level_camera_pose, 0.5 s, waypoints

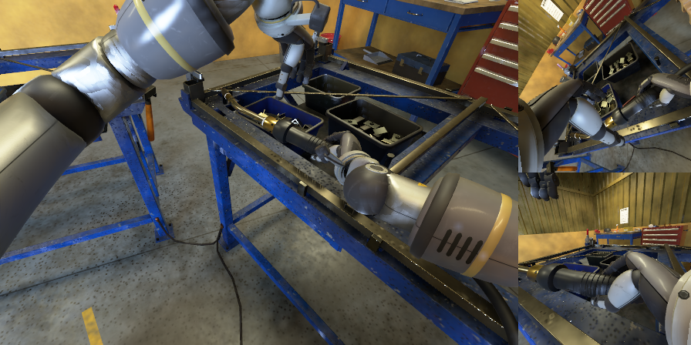R 137 337 454, -45 60 67, 63 -32 71, 25, tips 12 14 104, 17 54 106, 3 49 106, -10 45 102, -24 72 93. L 60 191 447, -6 100 2, -58 -2 -81, 74, tips 13 4 104, 18 -83 105, 3 -83 105, -11 -83 102, -23 -83 88. Camera 521, 0 67 74, 100 0 0
R534584363455560567563468571025t500500500i500500500m500500500r500500500l500500500 L515548362494600502442498419074t500500500i500500500m500500500r500500500l500500500

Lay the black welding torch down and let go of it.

R535591365455568558564479574010t510541483i500473487m501494497l500501499 L510543360493600502442498419075t500499500m500499500l499501500
